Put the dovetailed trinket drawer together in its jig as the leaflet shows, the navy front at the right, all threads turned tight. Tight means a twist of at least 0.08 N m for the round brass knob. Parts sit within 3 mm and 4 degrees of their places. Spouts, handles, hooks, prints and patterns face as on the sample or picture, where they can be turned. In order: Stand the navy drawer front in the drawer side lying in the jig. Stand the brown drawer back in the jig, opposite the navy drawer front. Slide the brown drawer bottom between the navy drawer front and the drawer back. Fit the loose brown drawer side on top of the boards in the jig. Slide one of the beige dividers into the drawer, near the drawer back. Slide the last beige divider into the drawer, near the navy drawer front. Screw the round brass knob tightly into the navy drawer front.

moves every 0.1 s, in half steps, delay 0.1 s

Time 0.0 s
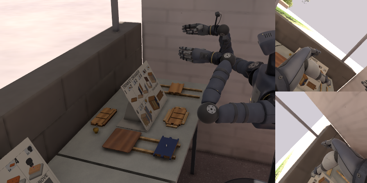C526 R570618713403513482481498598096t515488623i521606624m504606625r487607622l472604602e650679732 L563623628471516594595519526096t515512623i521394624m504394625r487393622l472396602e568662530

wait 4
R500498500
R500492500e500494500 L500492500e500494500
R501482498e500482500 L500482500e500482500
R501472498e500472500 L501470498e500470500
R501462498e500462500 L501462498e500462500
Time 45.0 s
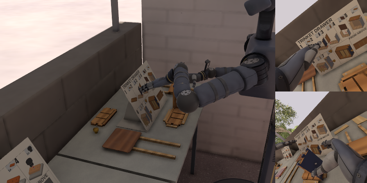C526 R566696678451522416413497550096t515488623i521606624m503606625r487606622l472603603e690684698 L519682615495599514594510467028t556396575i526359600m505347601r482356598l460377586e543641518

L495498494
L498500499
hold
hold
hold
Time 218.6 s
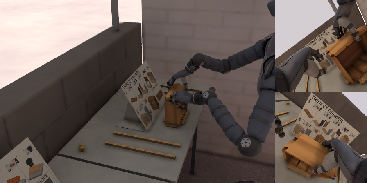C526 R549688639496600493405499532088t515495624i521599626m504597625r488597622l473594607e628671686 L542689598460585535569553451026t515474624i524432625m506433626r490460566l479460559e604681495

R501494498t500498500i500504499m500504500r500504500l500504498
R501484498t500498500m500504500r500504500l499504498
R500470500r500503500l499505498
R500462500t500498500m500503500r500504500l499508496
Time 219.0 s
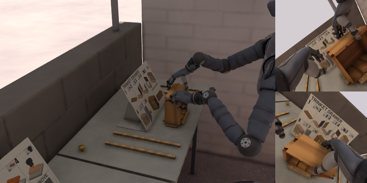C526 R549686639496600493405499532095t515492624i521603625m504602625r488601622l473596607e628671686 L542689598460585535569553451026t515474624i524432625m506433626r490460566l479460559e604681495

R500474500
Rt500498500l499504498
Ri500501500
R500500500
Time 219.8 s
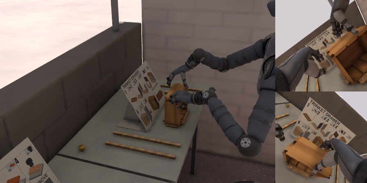C526 R549681639496600493405499533083t514497624i521594626m504596625r488598622l472597606e626668686 L542689598460585535569553451026t515474624i524432625m506433626r490460566l479460559e604681495

R500500507504502498500i500490500m500488500r500489500l500491503
R500502507504500498500t500502498i500488500m500488500r500489500l500489502
R500500507502500497500t500509499i500489500m500488500r500489500
R500500507502502497500t500511500i500495500m500495500r500495500l500495500
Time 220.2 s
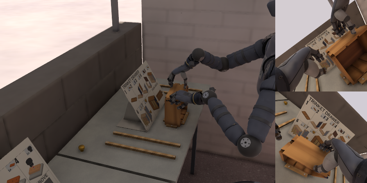C526 R549681641499600496406500533061t515505624i521581626m504582626r488584622l472585609e625668686 L542689598460585535569553451026t515474624i524432625m506433626r490460566l479460559e604681495

R500500507t500506500m500499500r500494500l500495500
R500502507503502500500t501507499i500495499m500497499
R500502507504502498500t500502500i500499500m500498500
R500500507t500505500i500497500m500498500
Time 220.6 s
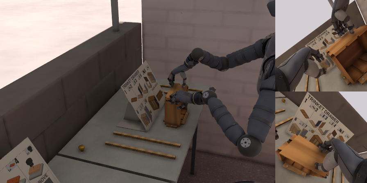C526 R549682643500600498406501535045t515516624i521575625m504577625r488577622l472579609e625667687 L542689598460585535569553451026t515474624i524432625m506433626r490460566l479460559e604681495

R500500507502500497500t501518497i499492499m500495499
Rt500501500i500501500m499500500
R499500502m500501500
hold
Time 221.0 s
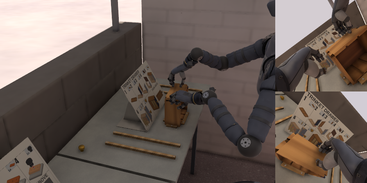C526 R549682644502600499406502535034t515524623i521572625m504574625r488577622l472579609e625666687 L542689598460585535569553451026t515474624i524432625m506433626r490460566l479460559e604681495

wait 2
R502500501
R502502501
R500508500
R500516500
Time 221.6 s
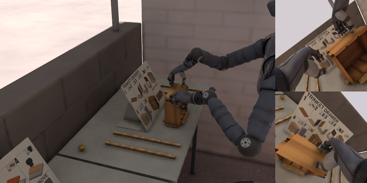C526 R549682644502600499406502535043t515518624i521576625m504576625r488577622l472579609e625666687 L542689598460585535569553451026t515474624i524432625m506433626r490460566l479460559e604681495

R500526500
R502536501
R503548500
R502558501m500501501
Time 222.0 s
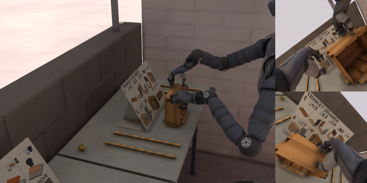C526 R549683644500600499406500535044t515517624i521575625m504575625r488577622l472579609e626667687 L542688598460584536569553451026t515474624i524432625m506433626r490460566l479460559e604681495

R499558502
R499556504t500501501
R499542504t501509500i500497500m500499501
R499524504502502494500t501516498i500493499m500497500
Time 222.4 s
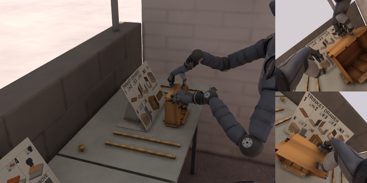C526 R549683644499600498406500535044t515517623i521575625m504575624r488577622l472579609e626668687 L543688598460584536569554451026t515474624i524432625m506433626r490460566l479460559e604681495

R499510504t502521496i500490499m500496500e498494503
R500498503t501515497i500492499
R504494501t500502500i500498500m500499501
Rt499483503i500509501m500505501 L503498500
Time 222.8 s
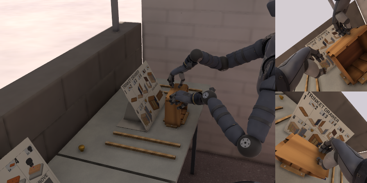C526 R548683644501600499407502536020t516534621i521567624m504572624r488577622l472579609e625667687 L541689598460585535569553451026t515474624i524432625m506433626r490460566l479460559e604681495

Rm500505501
Rt499487502i500506501
Rm500501500
hold
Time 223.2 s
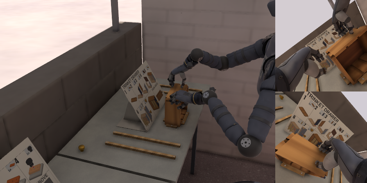C526 R549683644501600499407502536042t515519624i521576625m504576625r488577622l472579609e625666687 L542689598460585535569553451026t515474624i524432625m506433626r490460566l479460559e604681495

hold
hold
hold
hold
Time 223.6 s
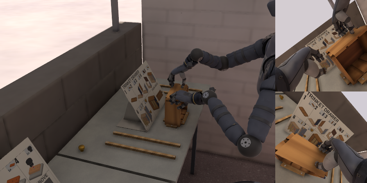C526 R549683644502600499407502536044t515517624i521576625m504576625r488577622l472579609e625666687 L542689598460585535569553451026t515474624i524432625m506433626r490460566l479460559e604681495

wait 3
L499502502
hold
L500500500
hold
Rt500496500i500504500m500504500r500504500l500504500
R499498494t500488500i500513500m500513500r500513500l501510500
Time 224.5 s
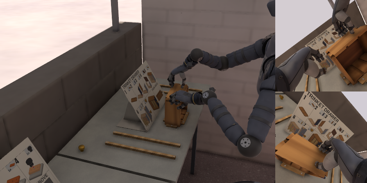C526 R549683644502600499407502536044t515517624i521576625m504576625r488577622l472579609e625666687 L542689598460585535569553451026t515474624i524432625m506433626r490460566l479460559e604681495

R498498489499498502500t500480500i500521500m500520500r500521500l501515498
R498498486t500475499i500525499m500525500r500523500l500517494
R500498487499498502500t500481498m500518500l500513495
R500498487r500510499l499508496
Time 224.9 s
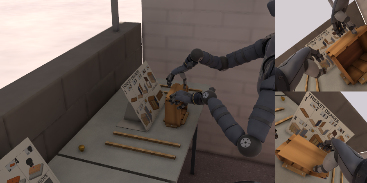C526 R548682642501600499406501535084t515498625i521597626m504596625r488597622l473594607e624666686 L542689598460585535569553451026t515474624i524432625m506433626r490460566l479460559e604681495

R498498486499498502500l499507496
R498498486
R500498487499500502500
R500498487499500502500
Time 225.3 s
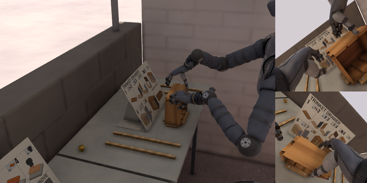C526 R548682639500600498406501534096t515488623i521605625m504606625r488607621l472604602e623667685 L542689598460585535569553451026t515474624i524432625m506433626r490460566l479460559e604681495

R498498486499498502500l500500501
R498498486
R498498486497498500500
R500498487
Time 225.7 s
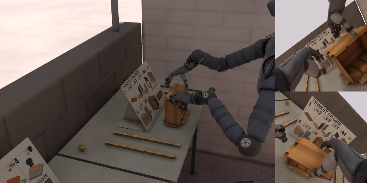C526 R547682636499600497406500533096t515488623i521605625m504606625r488607621l472603603e622667682 L542689598460585535569553451026t515474624i524432625m506433626r490460566l479460559e604681495

R498498489499498502500
R499498492
R501498496
hold
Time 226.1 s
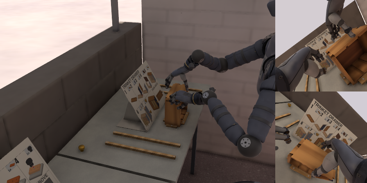C526 R547681634498600496405500532096t515488623i521605625m504606625r488607621l472603603e622667682 L542689598460585535569553451026t515474624i524432625m506433626r490460566l479460559e604681495

hold
hold
R500514500
R500526500
R500530500
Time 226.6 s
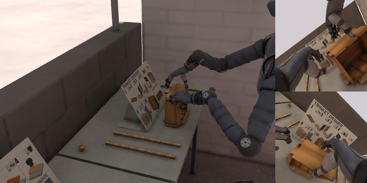C526 R547682633498600496405499532096t515488623i521605625m504606625r488607621l472603603e622668682 L542689598460585535569553451026t515474624i524432625m506433626r490460566l479460559e604681495

R500526500
R500516500
hold
hold
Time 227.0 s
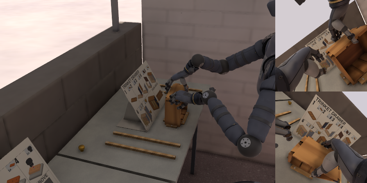C526 R547687633498600496405500532096t515488623i521605625m504606625r488607621l472603603e624670681 L542689598460585535569553451026t515474624i524432625m506433626r490460566l479460559e604681495

hold
R502500501t500510502i500496501m500496500r500495500l500496502
Rt500511502i500495501m500495500
Rt500510501m500495500r500495500l500495502
Rt500502501i500504499m500495500r500495500l500495502
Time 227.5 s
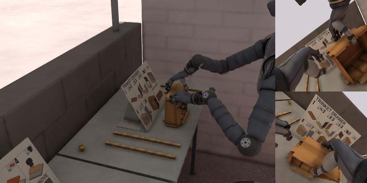C526 R547688634498600496405500532093t515494624i521600626m504603625r488603621l473598606e624670682 L542689598460585535569553451026t515474624i524432625m506433626r490460566l479460559e604681495

Rm500495500r500494500l499495502
Rm500495500r500495500l499494502
Rt500501500m500495500r500495500l499495501
Rt500506501i500498501m500499500r500499500l499506498
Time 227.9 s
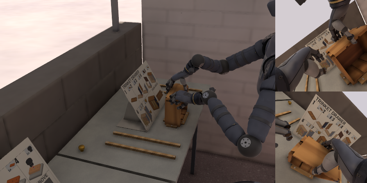C526 R547688633498600496405500532092t515494624i521603625m504597625r488597621l473589609e624670682 L542689598460585535569553451026t515474624i524432625m506433626r490460566l479460559e604681495

Rt501521502i500490502m500495500r500497501l499512496
Rt501535501i499484503m500492500
Rt501538500i499484503m500490500r500494501l500505498
Rt501537499i499485503m500487500l500499500
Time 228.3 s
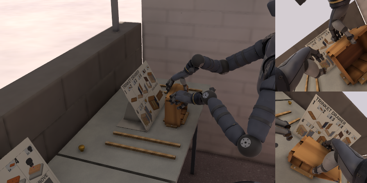C526 R547688633498600496405500532085t515497625i521599626m504597625r487597622l472596607e624670682 L542689598460585535569553451026t515474624i524432625m506433626r490460566l479460559e604681495

Ri500484503l500499501
Ri500483503
Rr501495500
Rl500499501
Ri500486502
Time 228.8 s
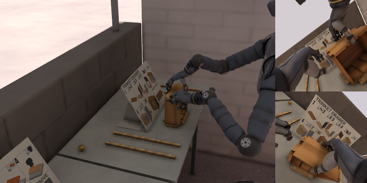C526 R547687634498600496405499532085t515498625i521599626m504597625r487596622l472595607e624670682 L542689598460585535569553451026t515474624i524432625m506433626r490460566l479460559e604681495

hold
hold
Rr500494501
Ri500487502
hold
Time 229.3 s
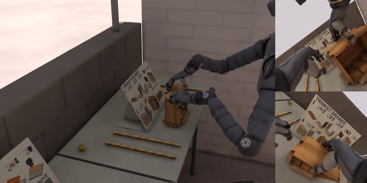C526 R547688634498600496405500532085t515498625i521598626m504597625r487596622l473593608e624670682 L542689598460585535569553451026t515474624i524432625m506433626r490460566l479460559e604681495

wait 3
R500496500
R499494502
R499494502
hold
R502494501
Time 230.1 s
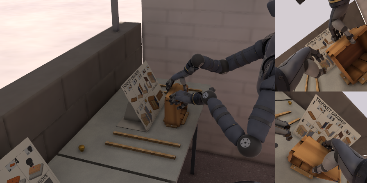C526 R547687634498600496405500532085t515498625i521599626m504597625r487596622l473593608e624670682 L541689598460585535569553451026t515474624i524432625m506433626r490460566l479460559e604681495

hold
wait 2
R500500500t500518501i500493501m500493500r500497500l500501500
Rt499500500i500499500m500499500r500500501l500501500
Rt500499500i500502500m500502500r500502500
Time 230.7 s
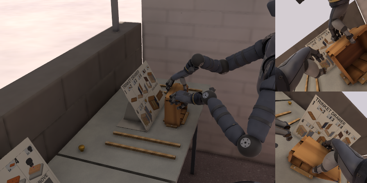C526 R547687634498600496405500532085t516498625i521599626m504597625r487596622l473593608e624670682 L541689598460585535569553451026t515474624i524432625m506433626r490460566l479460559e604681495

Rt500498500i500503500m500503500r500503500l500502499
R500492500t500498500i500503499m500504500r500504500l500504498
R500484500t500498500
R501472498m500502500r500502500
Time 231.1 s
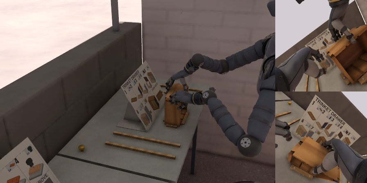C526 R547686634498600496405499532091t515494625i521601626m504600626r487600622l473593608e624670682 L542689598460585535569553451026t515474624i524432625m506433626r490460566l479460559e604681495

R501464498t500498500m500503500r500503500l499507497
R500474500t500498500l499508497
R500490500t500498500i500505499l499508496
Rr500501499l499505497
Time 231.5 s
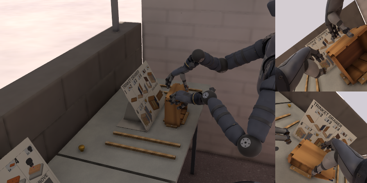C526 R547680634498600496405499532094t515492624i521599626m504603626r487603622l473598606e622667681 L542689598460585535569553451026t515474624i524432625m506433626r490460566l479460559e604681495

Rt500498500
R502500501t500505501i500498500m501497500r500497500l499495502
R503502510t500513500i500488500m501489499r500489500l499488505
R504504518501502498500i500487500m500489499r500488500l499488504e505494514
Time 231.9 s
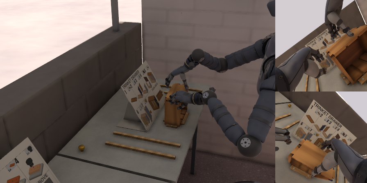C526 R547680634498600496405500532096t515491624i521602625m504604626r487604621l473598605e621667681 L542689598460585535569553451026t515474624i524432625m506433626r490460566l479460559e604681495

R503504520t500508499i500489500m500488500r500489500l500487501
R503502520501502498500t500507499i500489500m500487501r500488500l500492499
R506502519501502498500t499512500i500488500m500488501r500488500l500495499
R506502519501502498500t500513500i500489500m500488500r500488500l499499499
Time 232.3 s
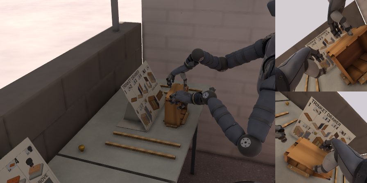C526 R548681638499600497406500533068t515504624i521587626m504588625r487589622l473580610e623666684 L542689598460585535569553451026t515474624i524432625m506433626r490460566l479460559e604681495

R504502521501502498500t500505500i500499500m500499500r500494500l499501500
R504502521501502498500t501514498i500494499m500496499r500496500l500499500
R503504520501502498500t500499500i500499500m500499500
R503504520501502498500t500511498i500491499m500494499l500499500
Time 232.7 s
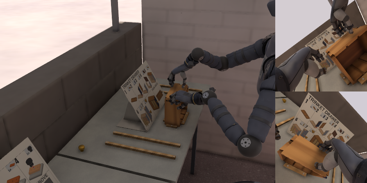C526 R549681642500600498406501534048t515516624i521578625m504580625r487578622l472579609e625666687 L542689598460585535569553451026t515474624i524432625m506433626r490460566l479460559e604681495

R504502521501502498500t499497501i500501500m500498500
R504502518
R503502512503500500500t500495501
R501502508
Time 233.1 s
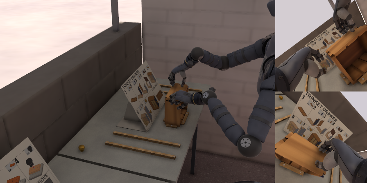C526 R550682647501600498407502536042t515519624i521575625m504576625r487577622l472578609e627667689 L542689598460585535569553451026t515474624i524432625m506433626r490460566l479460559e604681495

R500500503
hold
hold
R500508500
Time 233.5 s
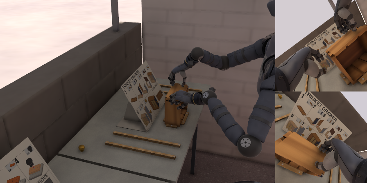C526 R550682648501600499407501535044t515518624i521576625m504576625r487577622l472578609e627666689 L542689598460585535569553451026t515474624i524432625m506433626r490460566l479460559e604681495

R500516500
R500524500
R502534501
R502546501m500501501
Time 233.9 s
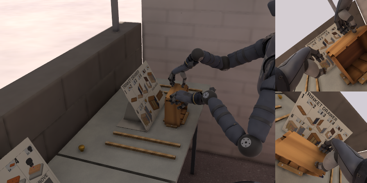C526 R550683647500600499407500535044t515517624i521576625m504576624r487577622l472578609e627667689 L542689598460584536569553451026t515474624i524432625m506433626r490460566l479460559e604681495

R502556501
R500558503i500500501
R500556503t500501501
R500542503t501510500i500496500m500499501
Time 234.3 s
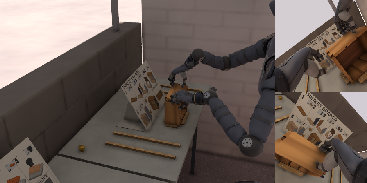C526 R550683647499600499406499535044t515517624i521576625m504576624r487577622l472578609e628668689 L543689598460584536569554451026t515474624i524432625m506433626r490460566l479460559e604681495

R500524503t501518497i500491499m500496500
R500510503t502521496i500489498m500495499
R500498503t501512498i500492499m500496500
R504494501t500498501i500498500m500499501
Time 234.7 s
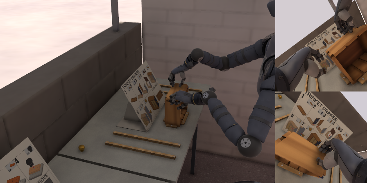C526 R549683647501600499406501535022t516534621i521569624m504573624r487577622l472578609e627668689 L541689598460585535569553451026t515474624i524432625m506433626r490460566l479460559e604681495

Rt499482504i500509502m500504502
Rt499483503i500508501m500504501
hold
hold
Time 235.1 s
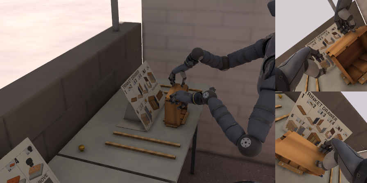C526 R550683647501600499407501535041t515520625i521575625m504575626r487577622l472578609e627667689 L542689598460585535569553451026t515474624i524432625m506433626r490460566l479460559e604681495

hold
hold
hold
hold
